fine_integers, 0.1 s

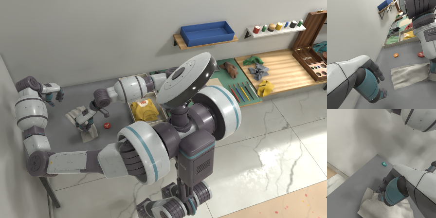R 578 217 77, 1 1 -100, 22 98 1, 0, tips 19 49 153, 32 63 155, 6 62 153. L 781 299 173, -1 0 -100, -37 93 0, 26, tips 21 -35 153, 30 -81 155, 6 -81 154. Base. Camera -381 511 1531, 45 -42 -78, -58 -81 10
57831,21699,7659,3485,31160,202,0,1918,4888,15289,3184,6257,15498,569,6212,15333,78062,29873,17288,5863,-30792,-27,2631,2128,-3456,15310,2972,-8108,15450,557,-8145,15442,0,0,0

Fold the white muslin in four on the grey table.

57654,21208,7859,3310,31223,107,35,2558,7987,13946,2811,4120,14492,669,5403,14917,78060,29885,17228,5863,-30787,-38,2621,2165,-3509,15337,2949,-8118,15442,579,-8178,15474,-10,9,-1
